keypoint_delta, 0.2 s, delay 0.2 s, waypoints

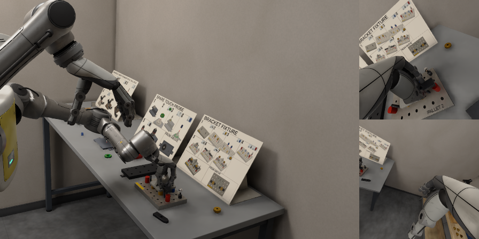R -163 274 815, 0 100 0, 98 0 22, 104, tips 9 -10 133, 25 112 135, 7 113 135, -11 113 131. L -5 734 1392, 0 100 0, -80 0 -60, 17, tips 15 -32 134, 26 -65 136, 7 -66 135, -11 -47 60. Base. Camera 815, 2 31 95, 100 -7 0

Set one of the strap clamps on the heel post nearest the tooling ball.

R500500500500500500500500500 L501510500511499508488499491t502486496i499507498m500504498r500501500 B500500499
